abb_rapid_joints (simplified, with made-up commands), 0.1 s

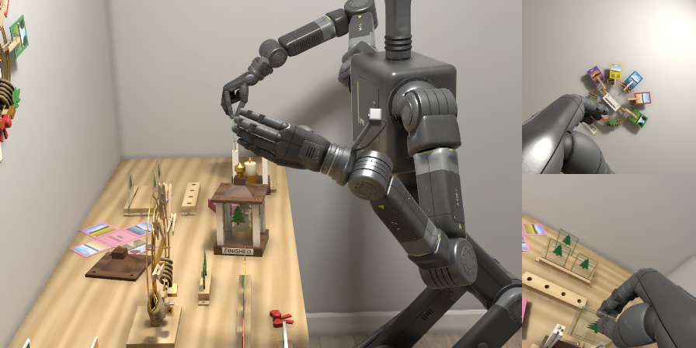R joints 43 123 -54 125 86 -29 41, 339 -483 245, 12 11 -99, 95 -29 9, 0, tips 16 39 124, 23 52 126, 7 53 125, -10 43 56, -22 42 51. L joints 5 31 39 125 93 -41 45, 415 352 433, 51 -84 18, -76 -54 -36, 96, tips 15 12 123, 21 -106 124, 4 -106 125, -13 -107 122, -28 -104 102. Torso joints 277. Base. Camera 665 1590 752, -18 -93 -32, -98 20 -2
T_ROB_R: MoveAbsJ [43.1,122.9,-54.1,125.0,85.7,-29.0,40.9], v10, fine, tool0;
T_ROB_R: g_MoveTo 0.0;
T_ROB_R: Set_thumb [15.5,39.3,124.2];
T_ROB_R: Set_index [22.8,51.5,126.0];
T_ROB_R: Set_middle [6.6,52.8,124.5];
T_ROB_R: Set_ring [-10.0,43.1,55.8];
T_ROB_R: Set_little [-22.0,42.2,50.6];
T_ROB_L: MoveAbsJ [4.7,31.1,39.1,125.2,93.0,-40.9,45.4], v10, fine, tool0;
T_ROB_L: g_MoveTo 96.0;
T_ROB_L: Set_thumb [15.0,12.0,123.1];
T_ROB_L: Set_index [21.1,-105.6,124.2];
T_ROB_L: Set_middle [4.0,-106.2,125.3];
T_ROB_L: Set_ring [-12.6,-106.9,121.5];
T_ROB_L: Set_little [-28.1,-104.4,102.2];
Set_torso [277.2];
Set_base [0.0,0.0,0.0];

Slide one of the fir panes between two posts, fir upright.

T_ROB_R: MoveAbsJ [43.1,122.8,-54.2,125.0,85.7,-28.9,40.8], v10, fine, tool0;
T_ROB_R: Set_thumb [19.8,57.3,117.2];
T_ROB_R: Set_index [20.6,40.2,121.6];
T_ROB_R: Set_middle [6.0,47.5,122.2];
T_ROB_R: Set_ring [-10.1,43.3,55.7];
T_ROB_R: Set_little [-21.6,42.2,50.5];
Set_base [0.0,-0.1,0.0];
